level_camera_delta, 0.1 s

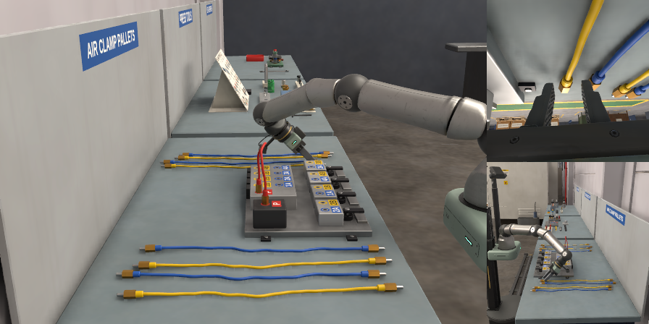R 213 526 1696, 68 72 13, -19 0 98, 32. Base. Camera 552, -1 30 95, 100 2 0

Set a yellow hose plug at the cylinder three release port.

R499509500500500500500
